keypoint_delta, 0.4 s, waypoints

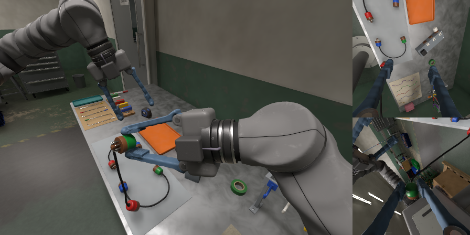R -81 207 237, -89 31 34, 15 89 -42, 29. L -125 238 432, 34 94 7, 89 -35 30, 88. Camera 589, 1 53 85, 100 -2 0

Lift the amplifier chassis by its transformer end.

R524501436503525485495473510 L532543491481496556521499488
